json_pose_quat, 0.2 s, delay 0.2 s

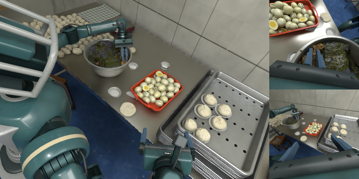R 330 -348 1183, 65 61 -45, 74 -66 17, 110. L 578 226 936, -19 -58 -79, -96 29 1, 12. Base. Camera 74 -453 1651, 44 47 -76, 82 -56 12
{"right": {"position": [0.330, -0.348, 1.183], "rotation": [0.147, -0.756, -0.388, -0.506], "gripper": 0.110}, "left": {"position": [0.578, 0.226, 0.936], "rotation": [0.261, 0.563, -0.761, 0.189], "gripper": 0.012}, "base": [0.000, 0.000, 0.000]}

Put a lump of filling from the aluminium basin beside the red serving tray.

{"left": {"position": [0.579, 0.229, 0.959], "gripper": 0.010}}
